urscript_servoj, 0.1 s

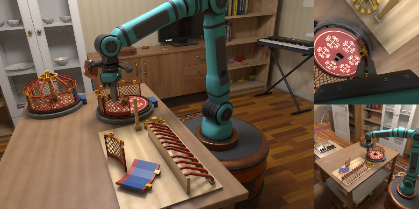R joints 31 2 106 1 71 39, 592 -302 115, 1 1 -100, 94 34 1, 7. Base. Camera 1317 313 489, -80 -45 -40, -47 88 -6
servoj([0.5389, 0.0426, 1.8495, 0.0202, 1.2427, 0.6798])
rq_move(240)
set_base([0.000, 0.000, 0.0000])

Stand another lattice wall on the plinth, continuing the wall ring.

servoj([0.5386, 0.0476, 1.8606, 0.0202, 1.2265, 0.6798])
rq_move(255)
set_base([0.000, 0.000, -0.0003])
